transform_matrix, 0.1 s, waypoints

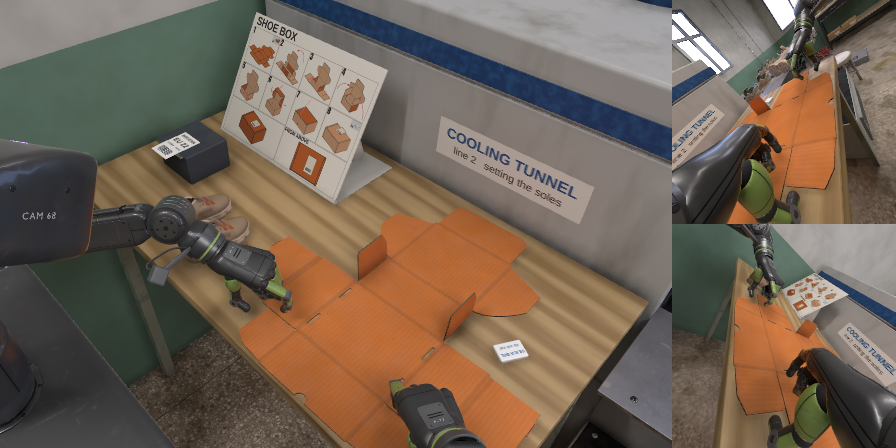R 387 -146 28, 12 23 -97, 49 83 26, 38, tips 15 10 113, 15 83 115, 6 44 75, -10 40 67, -21 39 60. L 388 165 24, 12 -23 -97, -48 84 -26, 38, tips 16 -11 114, 15 -83 115, 6 -44 75, -10 -40 67, -21 -39 60. Base. Camera 49 -343 770, 53 52 -67, 70 -71 0
right matrix: -0.865 0.487 0.122 0.387 0.502 0.834 0.229 -0.146 0.010 0.259 -0.966 0.028; gripper: 0.038; thumb: 0.015 0.010 0.113; index: 0.015 0.083 0.115; middle: 0.006 0.044 0.075; ring: -0.010 0.040 0.067; little: -0.021 0.039 0.060
left matrix: -0.868 -0.481 0.122 0.388 -0.496 0.837 -0.230 0.165 0.008 -0.260 -0.966 0.024; gripper: 0.038; thumb: 0.016 -0.011 0.114; index: 0.015 -0.083 0.115; middle: 0.006 -0.044 0.075; ring: -0.010 -0.040 0.067; little: -0.021 -0.039 0.060
base: 0.000 0.000 0.000

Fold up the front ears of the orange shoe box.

right matrix: -0.873 0.473 0.117 0.391 0.487 0.842 0.231 -0.144 0.011 0.259 -0.966 0.014; thumb: 0.016 0.011 0.114; index: 0.014 0.083 0.115; middle: 0.006 0.043 0.075; ring: -0.010 0.040 0.066; little: -0.021 0.038 0.060
left matrix: -0.857 -0.499 0.125 0.386 -0.515 0.827 -0.228 0.162 0.010 -0.260 -0.966 0.010; index: 0.014 -0.083 0.115; middle: 0.006 -0.043 0.075; ring: -0.010 -0.040 0.066; little: -0.021 -0.039 0.061
